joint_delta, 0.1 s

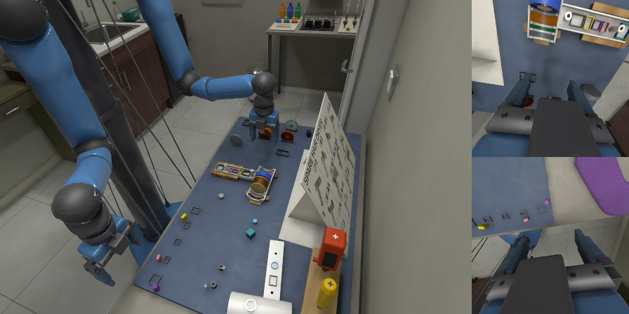R joints 45 -7 122 0 -115 -45, 290 -424 982, 0 0 -100, 0 -100 0, 94. L joints -10 9 98 0 -107 -81, 479 145 950, 0 0 -100, -100 1 0, 74. Torso joints 806. Base. Camera 691 -586 1566, -31 67 -68, 93 35 -8

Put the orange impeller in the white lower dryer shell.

R499500500500500500500 L579473538497488420500 B500500500
